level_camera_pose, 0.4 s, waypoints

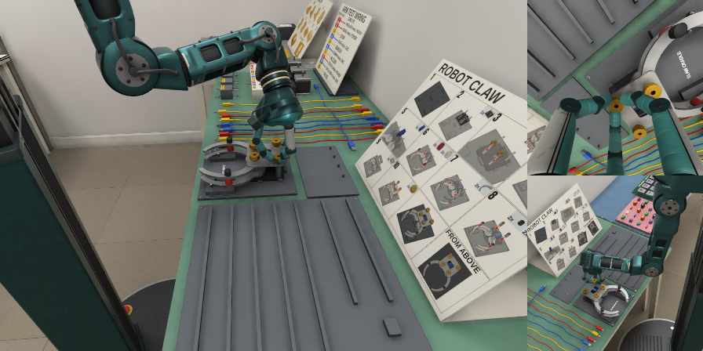R 28 379 605, 0 100 -1, -45 1 89, 18, tips 0 -15 151, 15 9 151, -17 10 152. Base. Camera 446, -1 58 81, 100 2 0
R507595401500600499455501589018t500500500i500500500m500500500 B500500500

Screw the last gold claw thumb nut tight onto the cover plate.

R507595402500600500455501589025t500496500i503502500m497502500
